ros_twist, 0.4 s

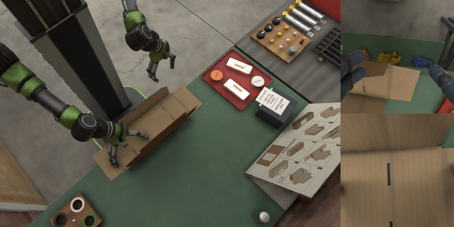R 389 -114 13, 47 -3 -88, -2 -100 2, 126, tips 0 -83 141, 12 77 144, -12 86 139. L 248 208 84, 21 -10 -97, 4 100 -9, 80, tips 0 49 146, 12 -48 147, -12 -48 147. Base. Camera 702 -137 989, -30 24 -92, 69 72 -4

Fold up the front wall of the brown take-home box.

right_twist: {linear: {x: -0.001, y: -0.001, z: 0.000}, angular: {x: 0.00, y: 0.00, z: 0.00}}
right_gripper: {position: 0.126}
right_thumb: {thumb_x: 0.000, thumb_y: -0.011, thumb_z: -0.006}
right_index: {index_x: 0.000, index_y: 0.010, index_z: -0.005}
right_middle: {middle_x: 0.000, middle_y: 0.011, middle_z: -0.006}
left_twist: {linear: {x: 0.112, y: -0.009, z: -0.099}, angular: {x: 0.10, y: 0.12, z: 0.00}}
left_gripper: {position: 0.081}
left_thumb: {thumb_x: 0.000, thumb_y: 0.000, thumb_z: 0.000}
left_index: {index_x: 0.000, index_y: 0.000, index_z: 0.000}
left_middle: {middle_x: 0.000, middle_y: 0.000, middle_z: 0.000}
cmd_vel: {linear: {x: 0.000, y: 0.000}, angular: {z: 0.000}}
